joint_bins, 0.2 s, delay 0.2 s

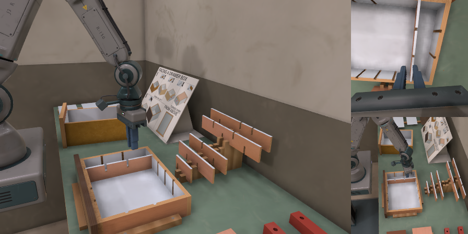R joints -17 22 -27 132 22 29 -37, 425 -41 954, 1 1 -100, -17 99 0, 14. Torso joints 576. Base. Camera 221 -760 1297, 42 85 -32, 90 -44 1

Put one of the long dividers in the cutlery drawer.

141 139 137 95 122 149 97 32 128 128 128 128
